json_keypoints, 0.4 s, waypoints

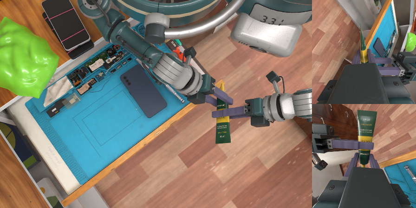R 285 -61 86, 10 71 -70, 8 -71 -70, 33. L 323 -63 79, 10 -70 -71, 1 -71 70, 20. Camera 474 -230 886, -19 -1 -98, -13 99 1
{"right": {"points": [273.5, -145.4, 170.1, 282.8, -41.7, 104.6, 287.0, -79.6, 67.1]}, "left": {"points": [310.4, 21.1, 164.2, 322.7, -77.0, 93.3, 322.5, -48.7, 65.3]}}

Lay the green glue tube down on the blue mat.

{"right": {"points": [272.8, -145.9, 169.5, 283.1, -44.6, 101.8, 286.7, -77.5, 69.1]}, "left": {"points": [310.5, 21.4, 164.8, 322.4, -84.6, 101.6, 322.1, -40.6, 58.1]}}
